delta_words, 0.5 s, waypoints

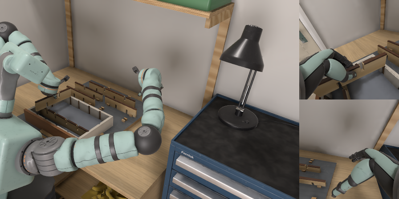R 46 625 1082, -36 84 42, 77 2 63, 81, tips 13 -10 103, 18 89 104, 3 90 105. L -398 710 1122, 22 88 43, 84 5 -54, 3, tips 12 -31 104, 18 -46 105, 3 -47 105. Base. Camera 839, 4 52 85, 100 -8 0

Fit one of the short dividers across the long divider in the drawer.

R right 0t500500500i500500500m500500500 L down 12 away 1 tipaway 1 close 3t502487496i499508497m500505497 B500500500
